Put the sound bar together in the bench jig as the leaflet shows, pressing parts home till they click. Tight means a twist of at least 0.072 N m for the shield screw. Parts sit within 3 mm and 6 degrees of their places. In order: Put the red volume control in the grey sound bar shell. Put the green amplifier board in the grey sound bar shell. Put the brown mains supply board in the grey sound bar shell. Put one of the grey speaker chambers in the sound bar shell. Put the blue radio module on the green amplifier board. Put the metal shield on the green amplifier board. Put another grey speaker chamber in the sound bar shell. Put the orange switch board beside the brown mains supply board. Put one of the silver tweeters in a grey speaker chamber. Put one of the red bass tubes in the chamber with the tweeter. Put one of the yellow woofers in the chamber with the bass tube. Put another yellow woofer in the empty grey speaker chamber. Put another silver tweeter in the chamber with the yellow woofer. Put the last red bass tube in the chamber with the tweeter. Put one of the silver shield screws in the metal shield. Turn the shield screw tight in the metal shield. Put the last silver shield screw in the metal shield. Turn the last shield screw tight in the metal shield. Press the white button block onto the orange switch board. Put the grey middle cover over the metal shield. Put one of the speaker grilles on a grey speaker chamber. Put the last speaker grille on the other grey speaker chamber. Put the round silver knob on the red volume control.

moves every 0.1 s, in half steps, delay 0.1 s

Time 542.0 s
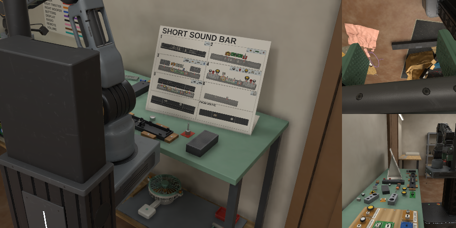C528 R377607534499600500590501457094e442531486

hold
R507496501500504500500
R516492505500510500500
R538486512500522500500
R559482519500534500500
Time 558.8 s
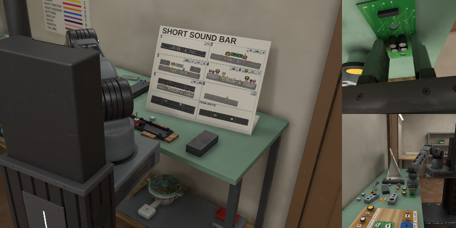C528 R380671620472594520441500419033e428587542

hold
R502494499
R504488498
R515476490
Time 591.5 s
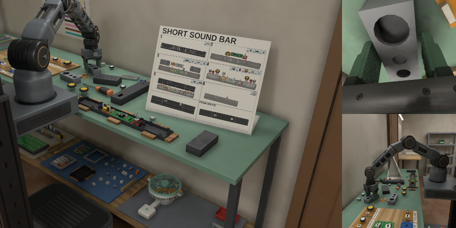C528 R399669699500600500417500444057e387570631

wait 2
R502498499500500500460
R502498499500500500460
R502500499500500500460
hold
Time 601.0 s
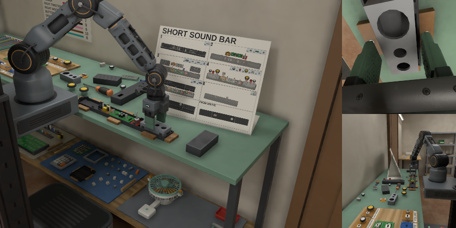C528 R491664545500600501558499581056e432555553

R500482500
R500490500
R500496500
hold
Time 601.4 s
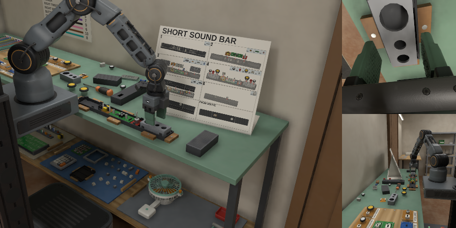C528 R491660545500600501558499581056e430553553

hold
R495496509500504500500
R486490521498508501483
R474484541498512501500
R463480560499518498500
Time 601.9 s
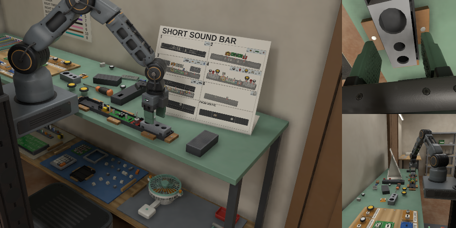C528 R490659547500600500560500580056e429552555

R456476576499524498500
R453474589499530498500
R454476596498532497500
R456480599496532498500
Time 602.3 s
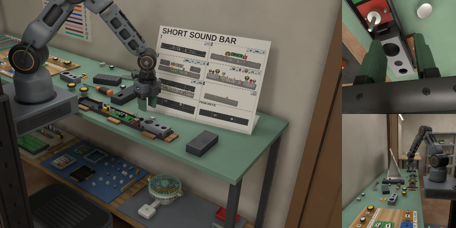C528 R483655560500600499571500570039e421544562

R459484602496534498500
R464488603496536498500
R468492605496538498500
R475498607496538498500
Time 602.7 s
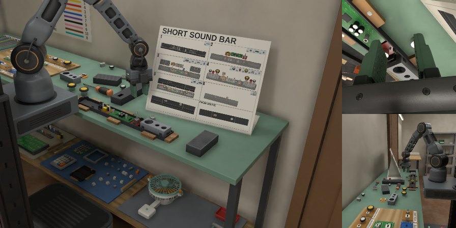C528 R472651584502600496588500548039e414540572

R479502609496538498500
R485504609496540498500
R488508610497542500500
R492512609496542501500
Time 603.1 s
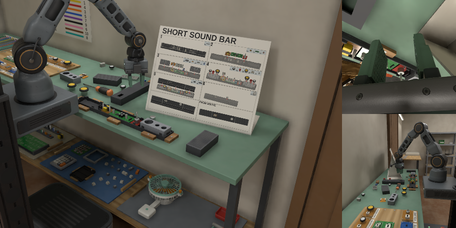C528 R467651604502600492597500525039e413542583

R498514609494542499500
R500516610494542499500
R502518608496542501500
R505520609497544500500
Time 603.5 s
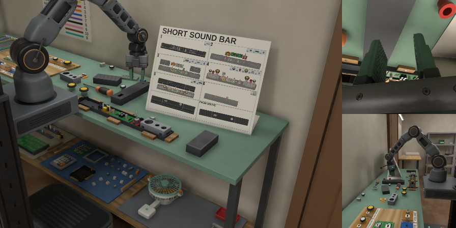C528 R466653631499599487599500490039e416550596

R509522608497544500500
R511522607498544501500
R512522595498540501500
R509518579498534501500
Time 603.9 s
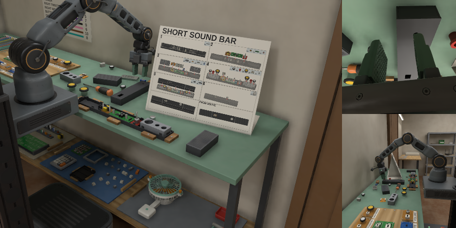C528 R467658654494599485591500458039e420564609

R508512558498524501500
R507508535500514500500
R504504518
R501502504500502500500
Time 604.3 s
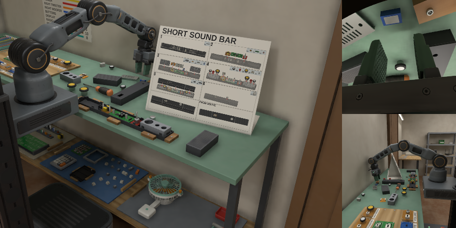C528 R468661667490598485582500442039e422577616

hold
R502500499
hold
R500506500
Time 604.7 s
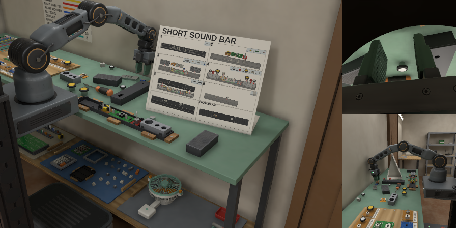C528 R469661668490598485581500441039e422578617

R498514501
R496524501
R496530501
R497534500
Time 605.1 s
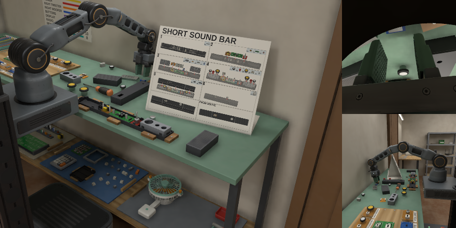C528 R468665668490598485581500441039e423579617

R498532501
R498522501
R500512500
R500506500
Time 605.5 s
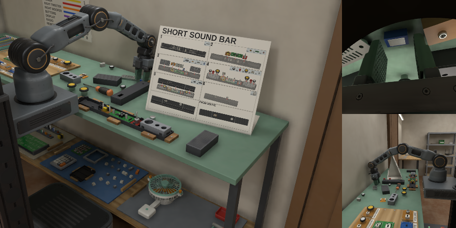C528 R468670668490598485581500441039e423583618

hold
hold
R500500500
hold
hold
R500500500500500500461
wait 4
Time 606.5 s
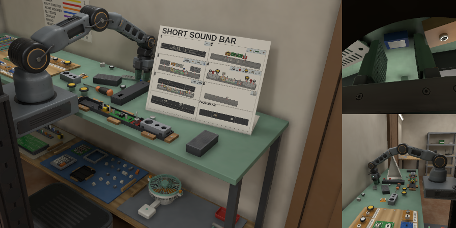C528 R468671668490598485581500441039e423583618

hold
hold
hold
R500496500
R502490499
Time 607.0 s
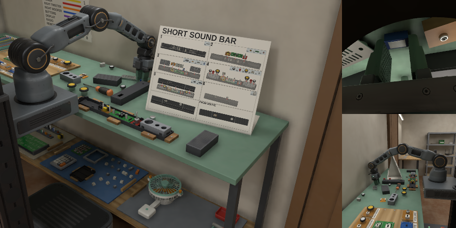C528 R468671668490598485581500441027e423583618

R501476494500502500500
R499458486500506500500
R497438474500512500500
R497424461500518500500
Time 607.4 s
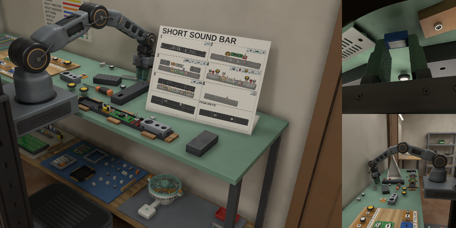C528 R468666667490598486580500440027e423579617

R496422447500522500500
R496426431500528500500
R495436420500534500500
R496446411498540501500
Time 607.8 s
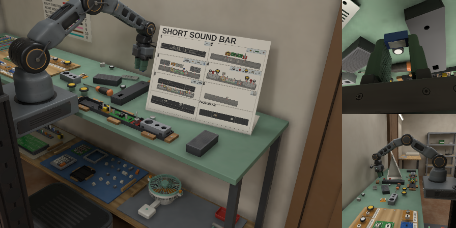C528 R467650656488599488569500428027e420563608

R495456407498542501500
R494464403498542501500
R493472398500544500500
R495480397500546500500
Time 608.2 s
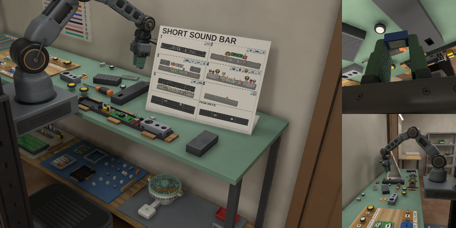C528 R466641639485599492548500412027e416549595

R496486396498546501500
R495490397498544501500
R495496397500544500500
R495502397500546500500
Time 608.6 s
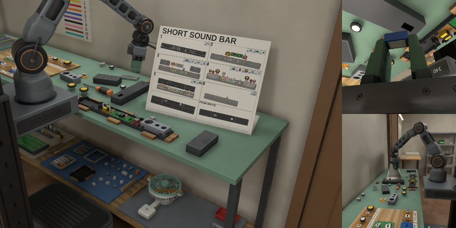C528 R465637614483598498512500401027e411540582

R496510396498546501500
R496518398498544501500
R496528401499542498500
R496538406499542498500
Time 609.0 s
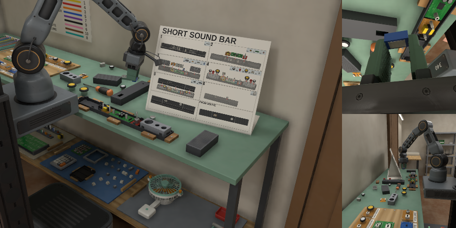C528 R464639591483598504478500402027e409537572

R497550413498538501500
R497562423498532501500
R497568438499526498500
R498568456499520498500
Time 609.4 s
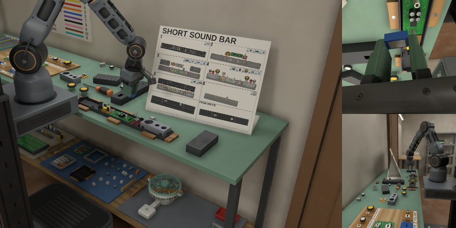C528 R463649573484598509451500413027e413539564

R499556470500514500500
R500538484
R501520494500502500500
R500510500
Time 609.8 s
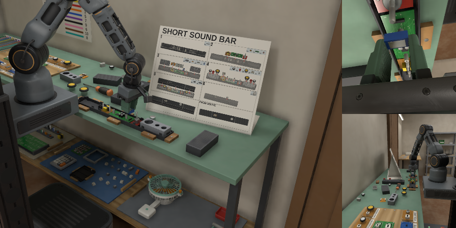C528 R463660565486598510442500418027e420543561

hold
R500500500
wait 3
R499500498
R499504498
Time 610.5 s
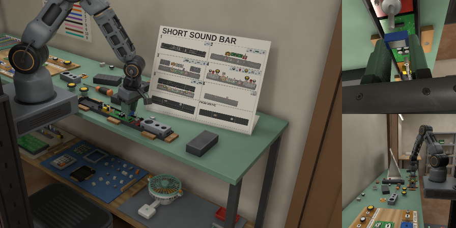C528 R463662565486598510442500419027e421544561

R499506498
R500508500
R500510500
R500514500
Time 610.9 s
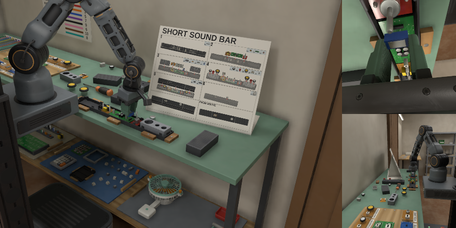C528 R463663565486598510442500419027e422545561

R499516498
R500514500
R500512500
R500508500
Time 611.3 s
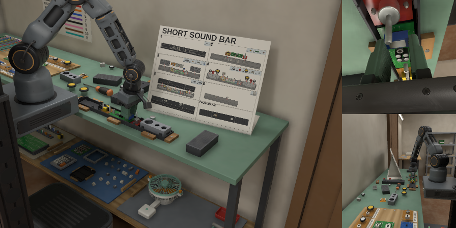C528 R463666565486598510442500419027e424546561

R500506500
hold
hold
hold
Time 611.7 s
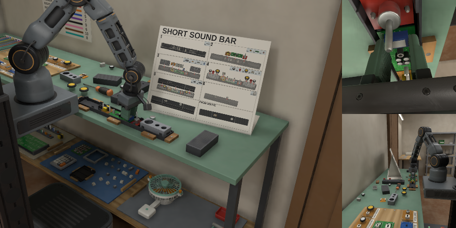C528 R463668565486598510442500419027e425547561

R500500500501500502500
R500500500504500505500
R502500499507500509500
R502502499509500511500
R502508499509500511500
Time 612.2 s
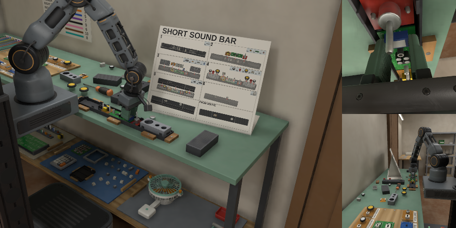C528 R463668565482598513442500419027e426548560

R500512500507500509500
R500518500505500506500
R500522500501500504500
R502522499
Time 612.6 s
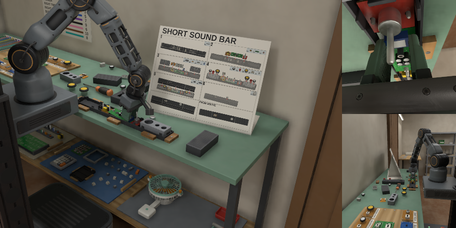C528 R463668565476595518442501419027e428551558

hold
R500516500
R500510500499500498500
R500504500496500495500
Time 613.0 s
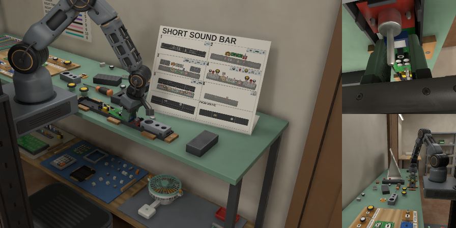C528 R463668565475595518442500418027e429551558

R500498500495502491500
R500496500493502488500
R498494501490500487500
R498494501493498491500
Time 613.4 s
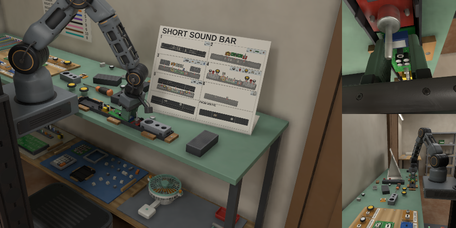C528 R463668565481597514441501419027e426549559

R498498501495500494500
R500500500
R500500500499500498500
hold
